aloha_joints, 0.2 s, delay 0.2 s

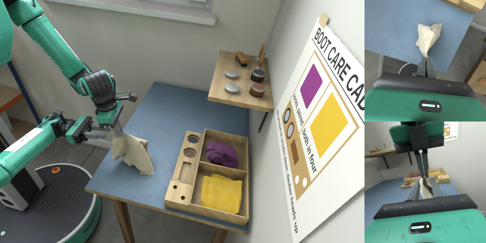R joints 35 14 -100 98 -62 -92 -81, 484 48 152, 99 6 9, 6 -100 1, 30. L joints 27 5 -38 104 13 -115 50, 542 54 163, 19 4 -98, 16 -99 -1, 2. Torso joints 780. Base. Camera 860 -443 731, -13 74 -66, 97 24 7
[0.474, 0.087, -0.655, 1.818, 0.230, -2.007, 0.867, 0.02, 0.610, 0.239, -1.739, 1.708, -1.086, -1.606, -1.408, 0.27, 0.780, 0.000, 0.000, 0.000]

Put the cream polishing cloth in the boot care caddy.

[0.474, 0.087, -0.655, 1.818, 0.230, -2.007, 0.867, 0.00, 0.624, 0.225, -1.711, 1.667, -1.064, -1.581, -1.397, 0.23, 0.780, 0.000, 0.000, 0.000]
